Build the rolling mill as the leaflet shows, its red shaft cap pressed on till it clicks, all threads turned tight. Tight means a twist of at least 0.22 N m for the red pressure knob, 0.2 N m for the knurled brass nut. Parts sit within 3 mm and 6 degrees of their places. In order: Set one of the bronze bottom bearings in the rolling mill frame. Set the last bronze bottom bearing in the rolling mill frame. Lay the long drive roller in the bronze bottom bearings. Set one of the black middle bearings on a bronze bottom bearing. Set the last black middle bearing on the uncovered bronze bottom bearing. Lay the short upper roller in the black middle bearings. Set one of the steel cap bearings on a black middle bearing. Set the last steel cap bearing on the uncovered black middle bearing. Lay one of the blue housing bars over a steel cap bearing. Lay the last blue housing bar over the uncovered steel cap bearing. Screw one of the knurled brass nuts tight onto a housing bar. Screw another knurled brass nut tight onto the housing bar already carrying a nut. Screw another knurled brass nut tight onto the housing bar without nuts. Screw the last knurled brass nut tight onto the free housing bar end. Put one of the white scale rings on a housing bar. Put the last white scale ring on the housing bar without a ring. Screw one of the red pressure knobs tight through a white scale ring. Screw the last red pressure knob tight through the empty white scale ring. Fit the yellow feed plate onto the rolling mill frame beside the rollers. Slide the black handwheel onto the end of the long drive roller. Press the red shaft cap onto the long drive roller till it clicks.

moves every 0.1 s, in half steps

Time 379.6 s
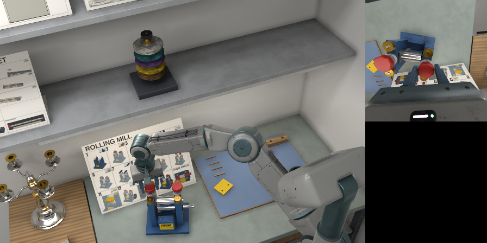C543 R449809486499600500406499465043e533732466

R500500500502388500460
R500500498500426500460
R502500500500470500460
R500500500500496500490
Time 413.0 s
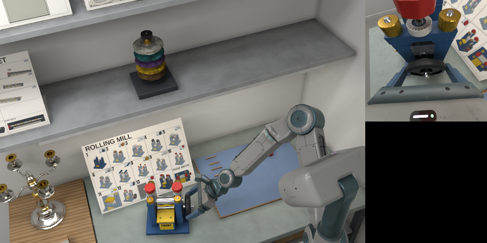C543 R483839487429570501500500600100e585734491

hold
R500500500
hold
R504500501
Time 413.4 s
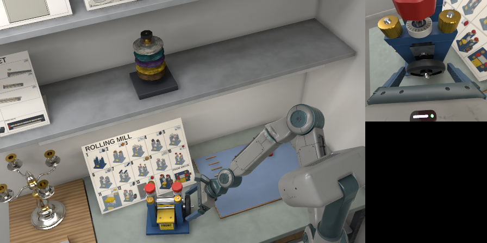C543 R482839487429570500500500600110e584734491

R515500499
R529498500
R533486500
R531474500
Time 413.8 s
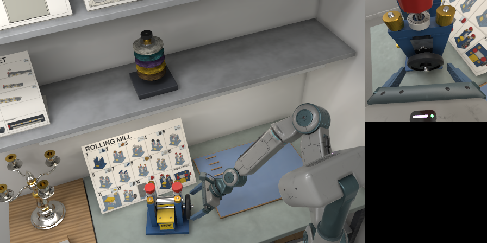C543 R487837487429570501501500600110e589733490

R535474499
R553484500
R577494511500506498500
R594500527501514496490
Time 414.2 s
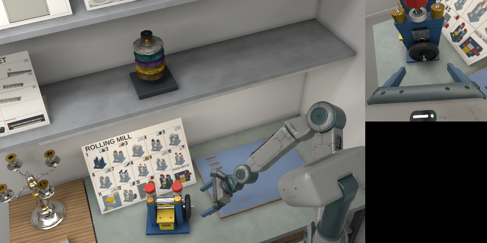C543 R500834489430571503503499600110e599729487

R596502552500528492500
R592504578497542485491
R591506596496552481500
R593506604494556480491
